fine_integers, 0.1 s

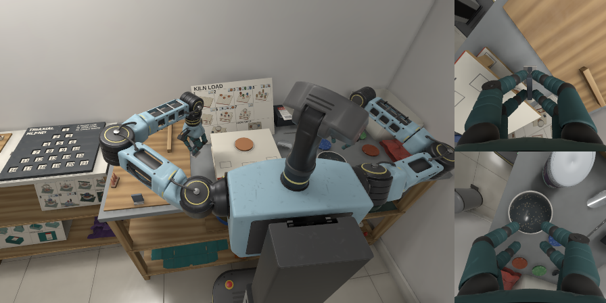R 422 -375 191, 0 0 -100, 84 54 0, 32, tips 19 -24 131, 19 24 131, -19 24 131, -19 -24 131. L 462 250 174, 0 1 -100, 61 79 1, 3, tips 19 8 131, 19 -11 131, -19 -10 131, -19 9 131. Base. Camera -298 210 918, 69 -9 -72, -11 -99 2
42160,-37485,19108,-14998,-27580,20,3207,1871,-2414,13110,1857,2414,13107,-1857,2401,13115,-1857,-2436,13075,46203,24993,17354,-10062,-29750,-185,289,1889,845,13058,1857,-1064,13091,-1857,-995,13116,-1857,918,13096,0,0,0

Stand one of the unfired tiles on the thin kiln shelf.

42150,-37490,19100,-14998,-27578,6,3198,1870,-2458,13080,1857,2426,13125,-1857,2399,13119,-1857,-2507,13127,45350,18195,17741,-12874,-28661,-2,0,1889,73,12710,1857,206,12511,-1857,305,12520,-1857,-296,12519,-14,-7,-1
